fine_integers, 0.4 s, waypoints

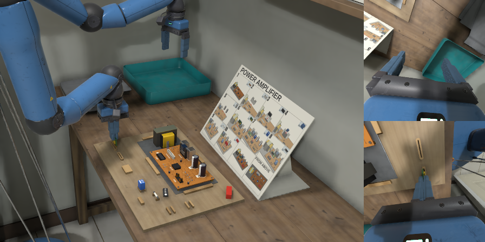R 379 23 60, 0 0 -100, -100 -1 0, 1. L 680 187 276, 0 0 -100, -29 96 0, 94. Base. Camera -13 -1243 870, 40 77 -49, 90 -44 4
37916,2321,6009,22314,-22103,4,82,67994,18732,27612,-4659,31061,-17,9400,0,0,0

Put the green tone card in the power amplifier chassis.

48461,-7515,8800,22311,-22109,7,49,68007,18739,27620,-4659,31060,-16,9400,-5,-1,-2
